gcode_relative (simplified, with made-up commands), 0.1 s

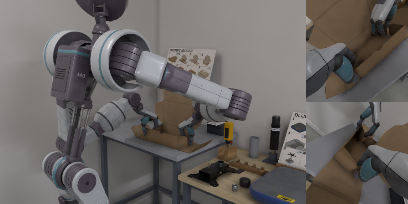R 670 12 23, 19 1 -98, -7 100 -1, 0, tips 19 44 153, 27 61 153, 6 63 152. L 574 233 52, 0 0 -100, -99 17 0, 31, tips 9 -31 152, 29 -80 154, 6 -84 154. Base. Camera -732 -1121 637, 69 70 -21, 71 -70 0

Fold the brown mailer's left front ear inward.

T2 G91 G1 X-0.3 Y-0.3 Z1.3 A0.0 B0.0 C0.0 S0.0
